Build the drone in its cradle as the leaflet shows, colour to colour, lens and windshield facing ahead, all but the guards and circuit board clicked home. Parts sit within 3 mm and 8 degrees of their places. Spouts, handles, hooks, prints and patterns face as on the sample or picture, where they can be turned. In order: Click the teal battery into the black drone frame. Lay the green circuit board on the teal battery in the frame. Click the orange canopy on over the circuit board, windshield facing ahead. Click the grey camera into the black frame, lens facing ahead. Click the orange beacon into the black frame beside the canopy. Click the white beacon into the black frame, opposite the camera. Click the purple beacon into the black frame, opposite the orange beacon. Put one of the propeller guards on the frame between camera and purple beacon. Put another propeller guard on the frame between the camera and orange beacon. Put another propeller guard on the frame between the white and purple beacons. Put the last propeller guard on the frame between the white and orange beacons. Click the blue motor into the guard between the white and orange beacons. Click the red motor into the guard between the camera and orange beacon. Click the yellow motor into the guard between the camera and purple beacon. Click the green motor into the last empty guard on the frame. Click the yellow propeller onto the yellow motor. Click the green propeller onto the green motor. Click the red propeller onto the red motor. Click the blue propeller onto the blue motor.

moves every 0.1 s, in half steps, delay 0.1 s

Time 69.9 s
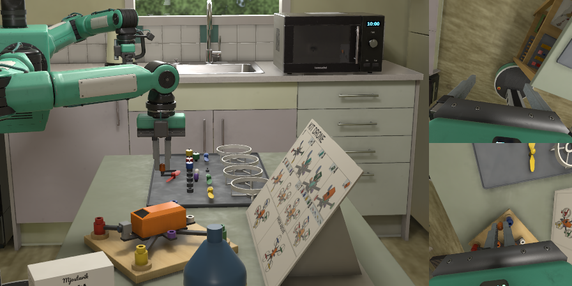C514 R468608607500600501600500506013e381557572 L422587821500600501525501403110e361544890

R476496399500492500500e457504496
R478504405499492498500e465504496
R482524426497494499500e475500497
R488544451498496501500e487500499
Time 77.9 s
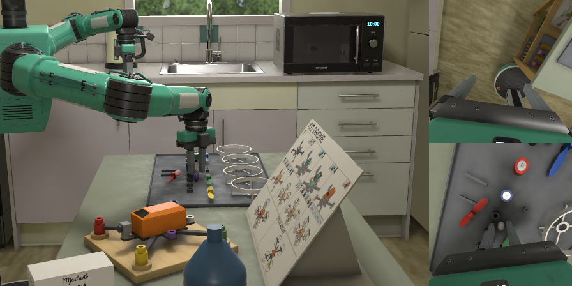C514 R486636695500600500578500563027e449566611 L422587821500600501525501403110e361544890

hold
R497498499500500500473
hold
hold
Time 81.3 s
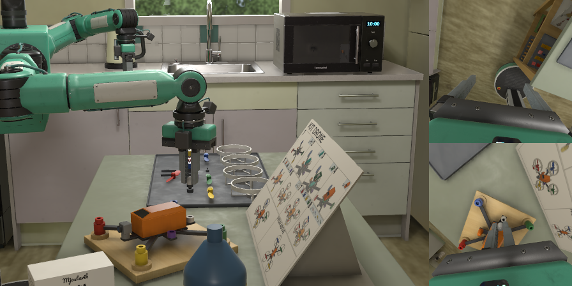C514 R486609584500600500595500468012e393557574 L422586821500600501525501403110e361544890

R498542494499502498500
R497530502
R497520502
hold
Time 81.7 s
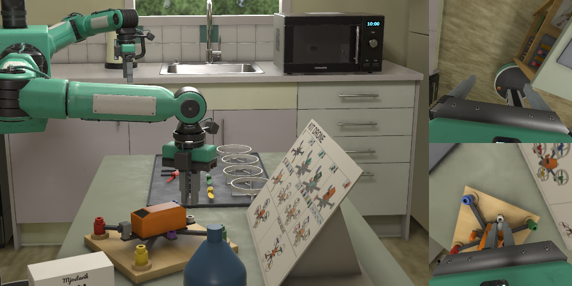C514 R486620579500600500593500463012e393558574 L422587821499600501525501403110e361544890

R499502503
hold
hold
hold
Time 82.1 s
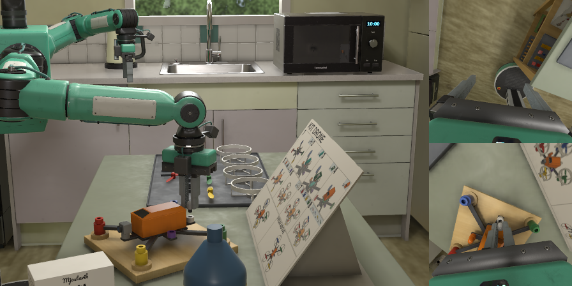C514 R486621579500600500593500463012e393558574 L422587821500600501525501403110e361544890

hold
R497494502
hold
hold
hold
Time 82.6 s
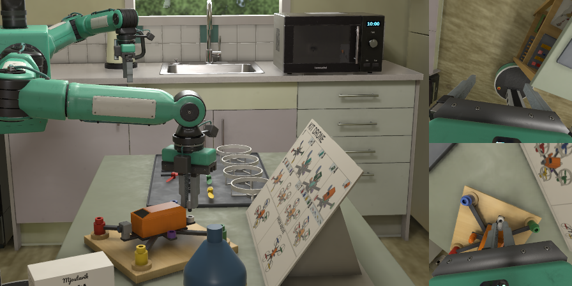C514 R486621579500600500593500463012e393558574 L422587821500600501525501403110e361544890

R498506501
R498514501
R498518501
R498520501
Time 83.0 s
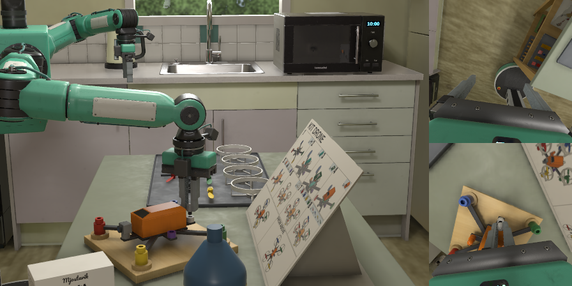C514 R486623579500600500593500463012e393558574 L422587821500600501525501403110e361544890

R498522501
R498522501
R498518501
hold
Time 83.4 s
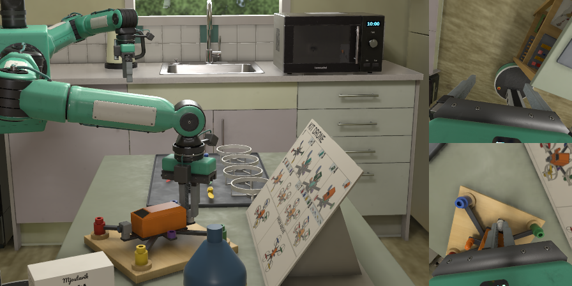C514 R486626579501600500593499463012e393558575 L422586821500600501525501403110e361544890

hold
hold
R496508500
R496500500501500502511
R496498500
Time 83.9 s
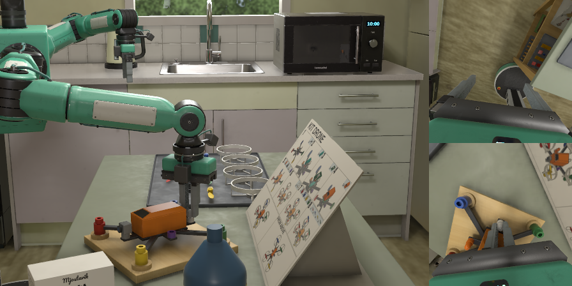C514 R486626579501600500593499463012e393558575 L422587821500600501525501403110e361544890

hold
hold
R498492501
R499484503
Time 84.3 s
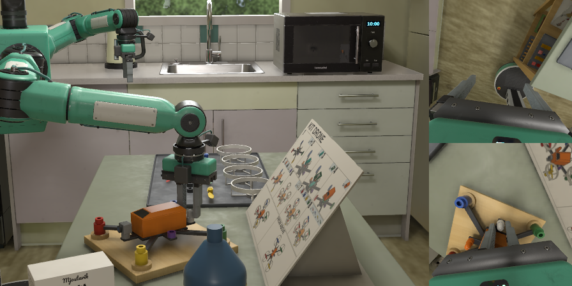C514 R486626579500600500593500463023e393558574 L422586821500600501525501403110e361544890

R499472503
R498456501
R498444504500502500508
R498438523500512500500
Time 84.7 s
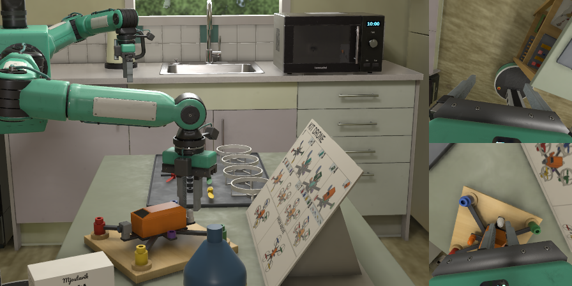C514 R486621579500600500593500463023e393557574 L422586821500600501525501403110e361544890

R499442543500524500500
R500462567500532500500
R500486585500538500500
R499500595498538501500
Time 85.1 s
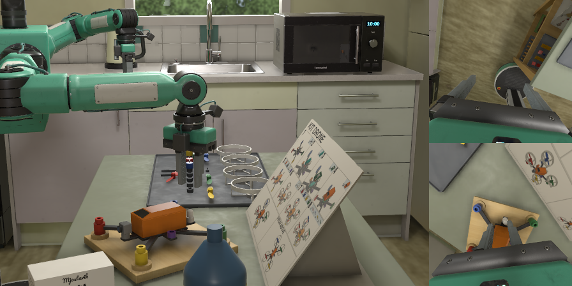C514 R486610588500600500586500449031e393557574 L422586821500600501525501403110e361544890

R499502595500538500500
R499502595500538500500
R498502594500538500500
R498502594500538500500
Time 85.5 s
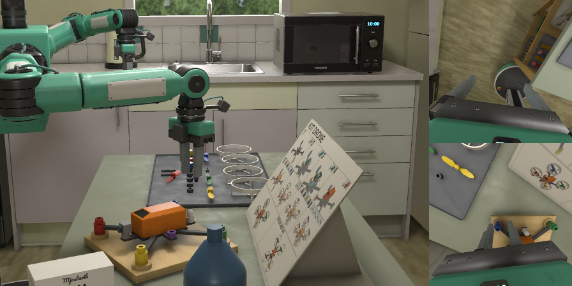C514 R486611608500600500568500427031e398558576 L422587821499600501525501403110e361544890

R499502595502540499500
R499500595502540499500
R499498595500538500500e552502519
R498502594500538500500e557500523
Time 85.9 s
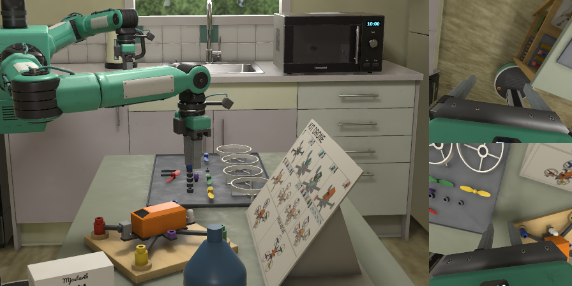C514 R486611628500600500544500410031e407559579 L422587821500600501525501403110e361544890

R501506594500538500500
R500512593500538500500
R499518591500538500500
R498524589500538500500
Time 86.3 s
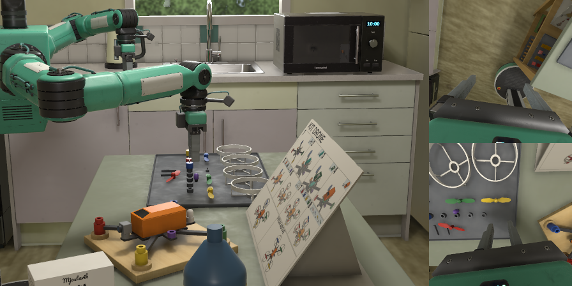C514 R486613646500600500520500402031e419560585 L422587821500600501525501403110e361544890

R499526588500540500500
R499532588502540499500
R498534587502538499500e559510548
R498534579500536500500e552514545
